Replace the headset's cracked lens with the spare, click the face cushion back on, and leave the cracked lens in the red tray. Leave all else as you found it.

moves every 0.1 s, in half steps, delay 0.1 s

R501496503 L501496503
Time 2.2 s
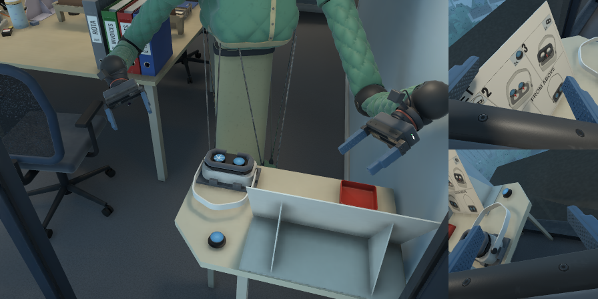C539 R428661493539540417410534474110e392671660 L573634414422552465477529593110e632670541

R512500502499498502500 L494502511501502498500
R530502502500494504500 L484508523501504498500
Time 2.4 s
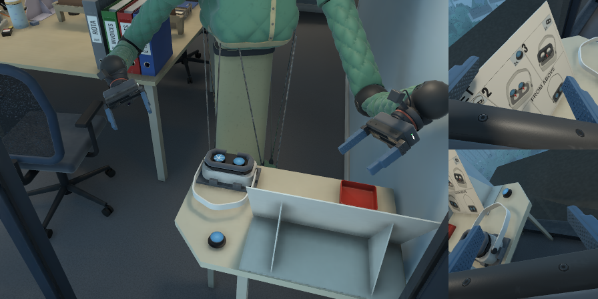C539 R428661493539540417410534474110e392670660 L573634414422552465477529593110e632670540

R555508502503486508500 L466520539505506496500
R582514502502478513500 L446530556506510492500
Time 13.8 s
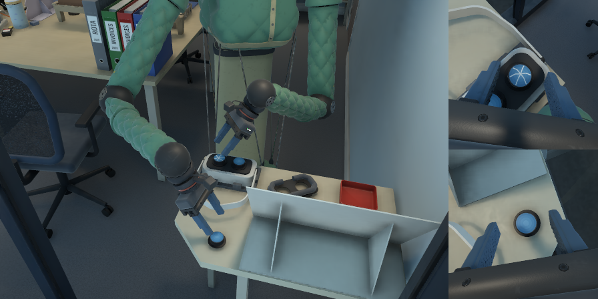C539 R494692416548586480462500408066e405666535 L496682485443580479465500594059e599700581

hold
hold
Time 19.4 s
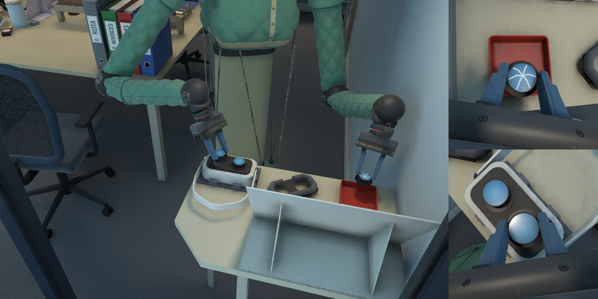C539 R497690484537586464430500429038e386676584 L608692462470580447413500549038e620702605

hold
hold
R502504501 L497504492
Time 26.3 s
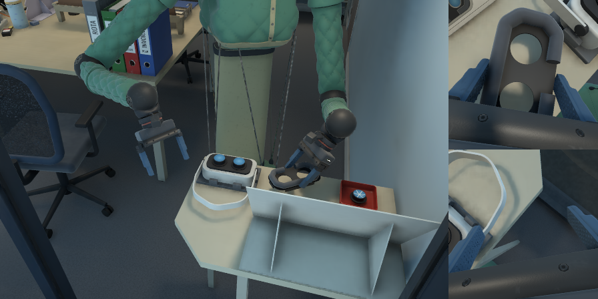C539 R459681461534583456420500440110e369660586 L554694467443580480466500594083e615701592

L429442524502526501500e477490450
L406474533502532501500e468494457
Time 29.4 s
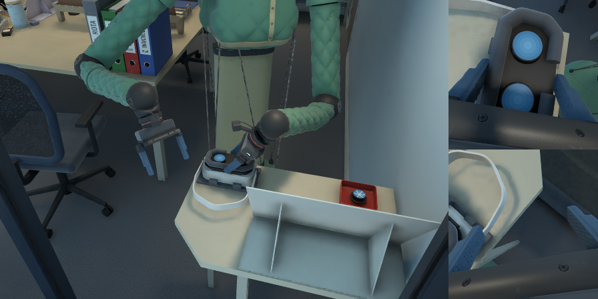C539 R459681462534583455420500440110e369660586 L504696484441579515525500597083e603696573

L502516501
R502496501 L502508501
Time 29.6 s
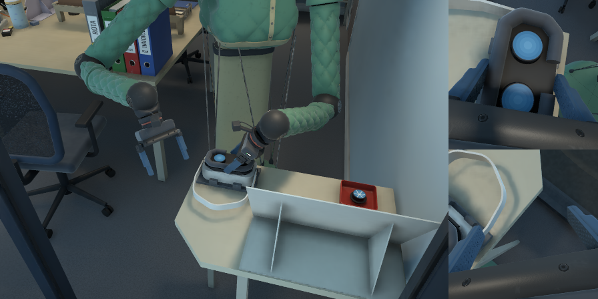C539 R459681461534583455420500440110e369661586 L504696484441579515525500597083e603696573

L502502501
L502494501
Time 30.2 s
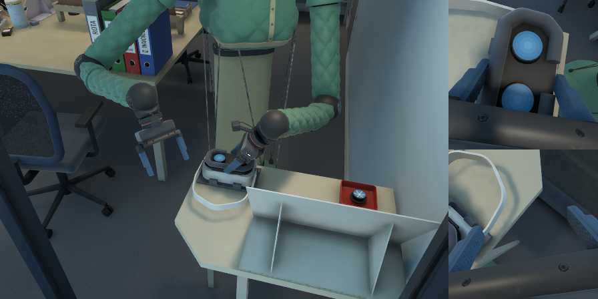C539 R459681461534583456420500440110e369660586 L504695484442580516525499597083e603697573

hold
hold
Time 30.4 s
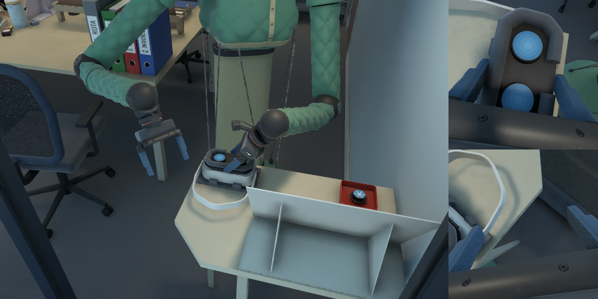C539 R459681461534583455420500440110e369660586 L504695484441580515525500597083e603697573

L504496502
L504500502
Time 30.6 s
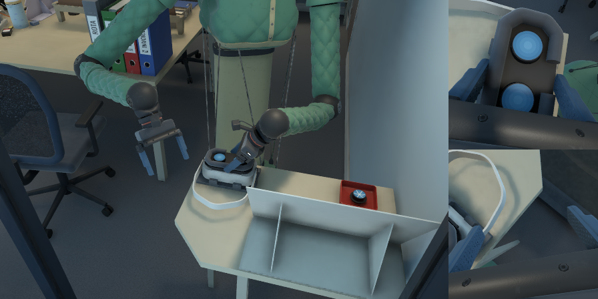C539 R459681461534583455420500440110e369660586 L504695484441580515525500597083e603696573

hold
L502496501500500500521
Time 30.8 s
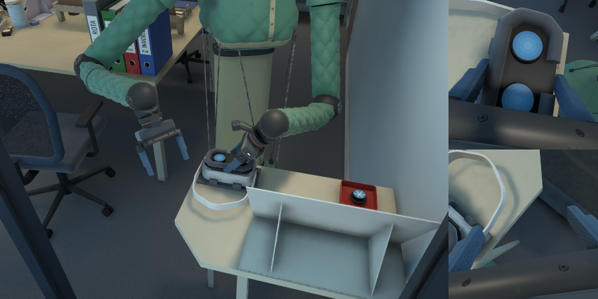C539 R459681461534583456420500440110e369660586 L504696484441580515525500597083e603697573

hold
hold
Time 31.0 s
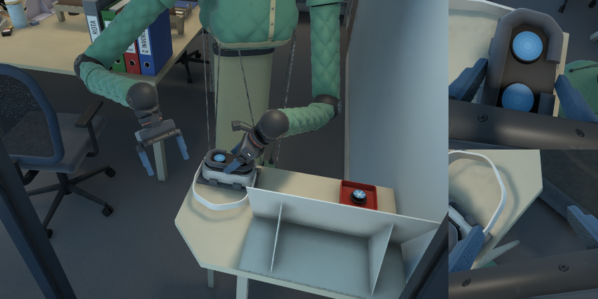C539 R459681461534583456420500440110e369660586 L504695484441580515525500597100e603697573

hold
L501496503
L501482503
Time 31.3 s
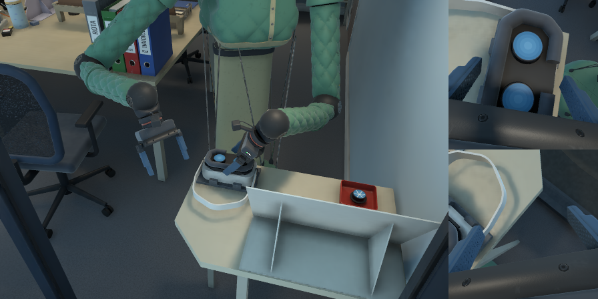C539 R459681461534583455420500439110e369660586 L504695484442580515525500597104e603696573

L504464502
L512438499
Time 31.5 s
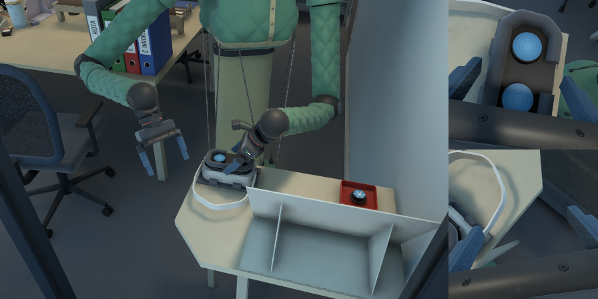C539 R459681461534583456420500440110e369660586 L504694484442580515525500597104e603696572

L522420498500500500505e526474450
L535416493e569458432
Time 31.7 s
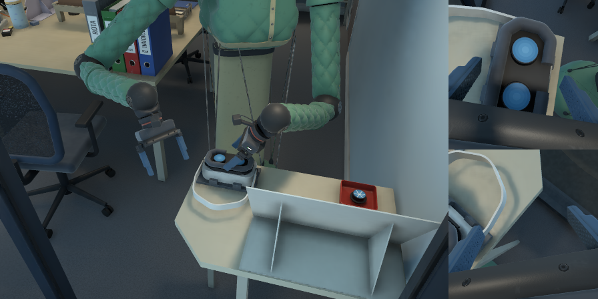C539 R459681461534583456420500440110e369660586 L505688483442580515525500597104e603695570

L546422490500500500506e582450432
L540442492e556462453
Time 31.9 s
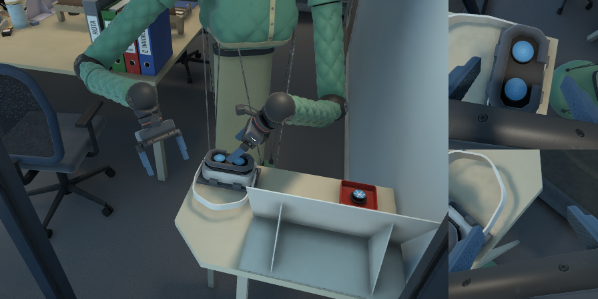C539 R459681461534583456420500439110e369660586 L509677482442580515525500597110e615689560

L524462497e523480474
L510480503
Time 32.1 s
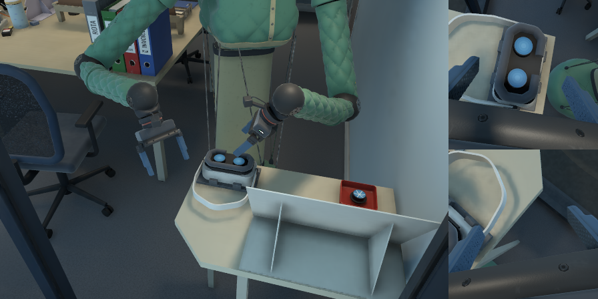C539 R459681461534583456420500440110e369660586 L512673481442580515525500597110e617687558

hold
hold
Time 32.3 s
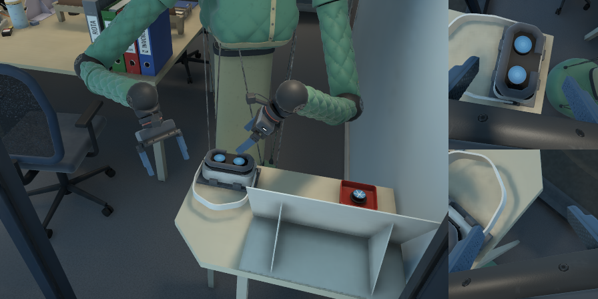C539 R459681461534583455420500440110e368660587 L514670481442580515525500597110e618686557

hold
hold
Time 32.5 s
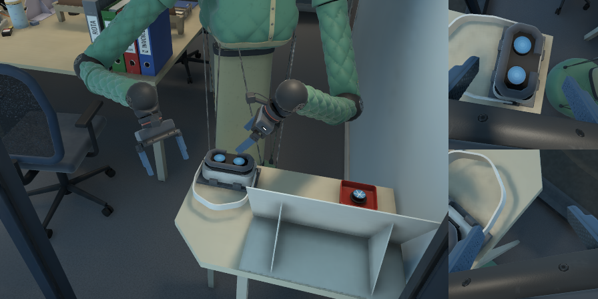C539 R459681461534583455420500440110e368660586 L513670481442580515525500597110e618686557

hold
L504498502
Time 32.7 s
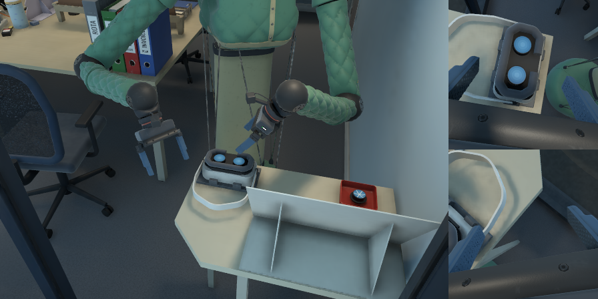C539 R459681461534583456420500440110e369660586 L514670481442580515525500597110e618686557

hold
hold
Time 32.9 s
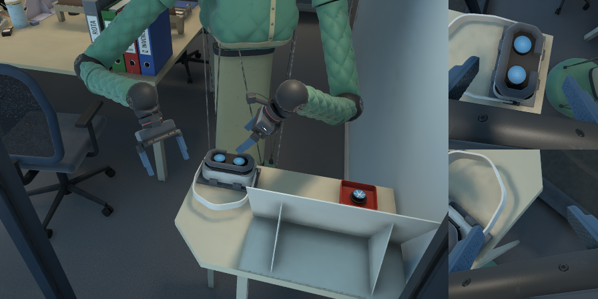C539 R459681461534583456420500440110e369660586 L514671481442580515525500597110e618686557

hold
hold
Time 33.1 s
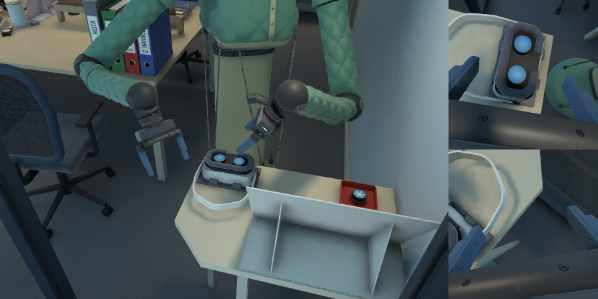C539 R459681461534583456420500440110e369660586 L514671481442580515525500597110e618686557

hold
hold
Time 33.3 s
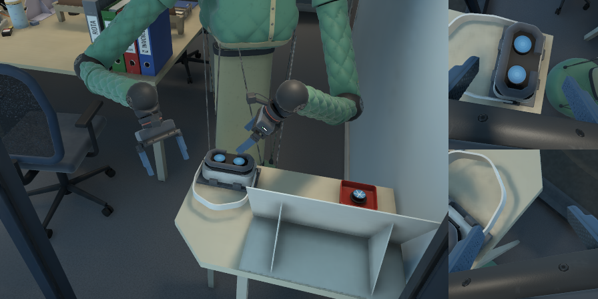C539 R459681461534583456420500440110e369660586 L514671481442580515525500597110e618686557

hold
hold
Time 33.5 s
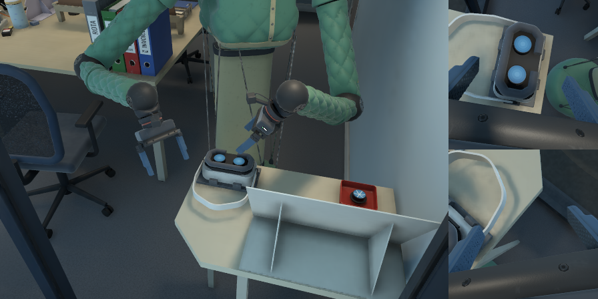C539 R459681461534583456420500440110e369660586 L514671481442580515525500597110e618686557

hold
hold
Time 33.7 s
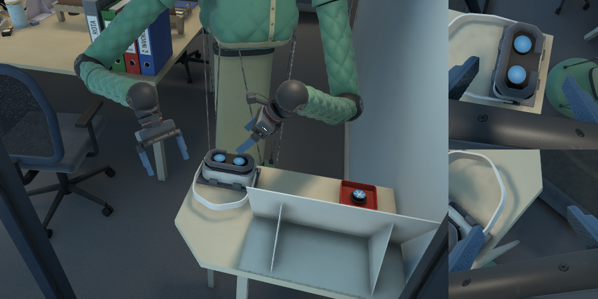C539 R459681461534583456420500440110e369660586 L514671481442580515525500597110e618686557

done
